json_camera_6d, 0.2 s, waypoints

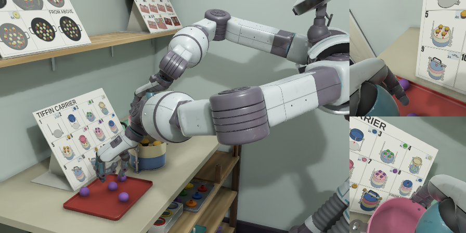R -112 6 1486, -4 96 29, -72 -23 65, 119, tips 22 -27 145, 30 133 152, 6 131 155. L -212 198 1299, -6 84 54, 88 -22 43, 25, tips 21 -26 153, 22 -90 154, 8 -54 92. Base. Camera 635, 1 -96 -29
{"right": {"position": [-0.112, 0.006, 1.486], "rotation": [-0.690, 0.187, -0.699, -0.723, -0.229, 0.652], "gripper": 0.119, "thumb": [0.022, -0.027, 0.145], "index": [0.030, 0.133, 0.152], "middle": [0.006, 0.131, 0.155]}, "left": {"position": [-0.212, 0.198, 1.299], "rotation": [-0.475, -0.502, 0.723, 0.878, -0.217, 0.427], "gripper": 0.025, "thumb": [0.021, -0.026, 0.153], "index": [0.022, -0.090, 0.154], "middle": [0.008, -0.054, 0.092]}, "base": [0.000, 0.000, 0.000]}

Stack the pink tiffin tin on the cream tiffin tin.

{"right": {"position": [-0.111, 0.032, 1.494], "rotation": [-0.690, 0.188, -0.699, -0.723, -0.229, 0.652], "gripper": 0.119, "thumb": [0.019, -0.015, 0.148], "index": [0.028, 0.108, 0.158], "middle": [0.007, 0.117, 0.156]}, "left": {"position": [-0.212, 0.199, 1.299], "rotation": [-0.475, -0.501, 0.723, 0.878, -0.217, 0.427], "gripper": 0.026, "thumb": [0.021, -0.026, 0.153], "index": [0.021, -0.090, 0.154], "middle": [0.008, -0.054, 0.093]}, "base": [0.000, 0.000, 0.000]}
